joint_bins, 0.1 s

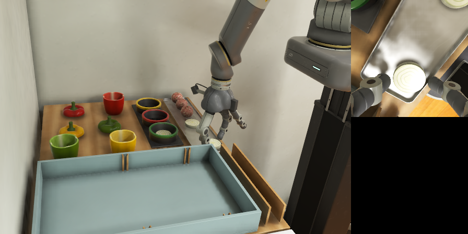R joints -36 54 -40 137 87 37 53, 393 -28 35, 0 0 -100, -87 -50 0, 55, tips 0 -40 176, 30 125 157, 0 38 178, -30 125 157. Torso joints 882. Camera 835 862 596, -29 -84 -45, -95 29 7

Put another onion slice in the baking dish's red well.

127 128 128 125 124 128 134 92 128 128 128 128 128 128 128 128 128 128 128 128 128
